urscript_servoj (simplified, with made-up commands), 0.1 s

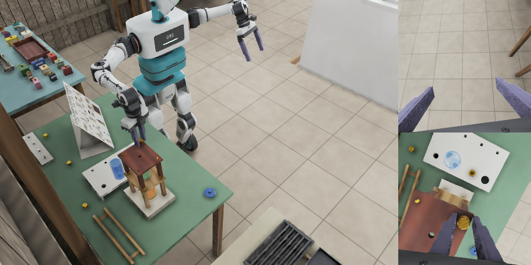R joints 106 52 -100 51 96 -98 162, 547 -495 1056, 0 0 -100, -30 95 0, 33. L joints 102 68 -76 118 80 -95 57, 490 331 1130, 49 9 -87, 17 -98 0, 128. Torso joints 389. Base. Camera 1487 -919 2112, -54 44 -72, 66 75 -3
right: servoj([1.8522, 0.9007, -1.7413, 0.8941, 1.6762, -1.7190, 2.8261])
right: rq_move(189)
left: servoj([1.7888, 1.1883, -1.3319, 2.0550, 1.3975, -1.6523, 1.0027])
left: rq_move(0)
set_torso([0.389])
set_base([0.000, 0.000, 0.0000])

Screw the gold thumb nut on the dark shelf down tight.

right: servoj([1.8427, 0.9012, -1.7054, 0.8927, 1.6542, -1.7381, 2.4091])
